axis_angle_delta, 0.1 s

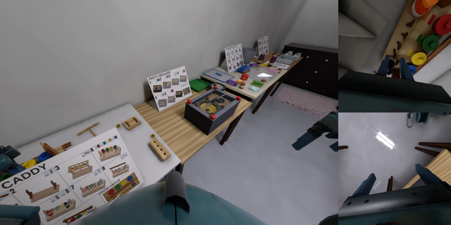R 325 -462 283, 0 0 -100, 0 100 0, 110. L 255 571 149, 0 1 -100, 44 90 0, 28. Base. Camera 113 3 607, 74 3 -67, 4 -100 0

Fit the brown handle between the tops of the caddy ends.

right position: 0.0 0.0 0.0
left position: 0.2 0.2 4.2; rotation: 0.00 0.00 1.00 19.5; gripper: 5.6
base: 0.0 0.0 0.0
